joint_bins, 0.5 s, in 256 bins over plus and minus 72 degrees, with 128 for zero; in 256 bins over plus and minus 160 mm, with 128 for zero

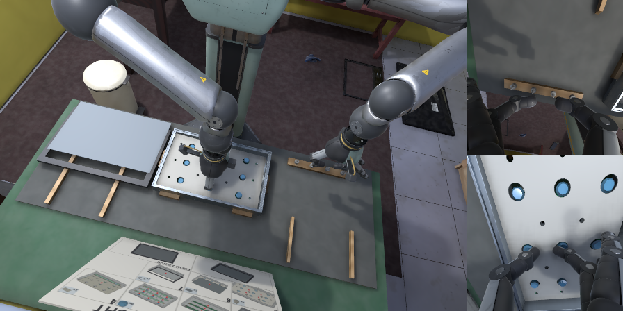R joints 96 -2 -115 85 -65 7 -2, 485 62 883, 0 0 -100, -100 0 0, 20, tips 0 -18 144, 23 91 138, 0 20 146, -23 91 138. L joints 114 73 -126 125 -78 -3 -125, 386 390 936, -2 5 -100, 11 -99 -5, 25, tips 0 23 128, 23 -103 129, 0 -20 130, -23 -100 132. Torso joints 770. Base. Camera 792 114 1608, -48 -1 -88, -21 97 11

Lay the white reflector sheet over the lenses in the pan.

132 129 128 130 128 131 129 61 128 125 129 128 131 125 128 130 129 128 133 124 126 137 126 123 120 120 144 54 128 127 128 128 128 128 128 128 128 128 127 127 129 128 128 128
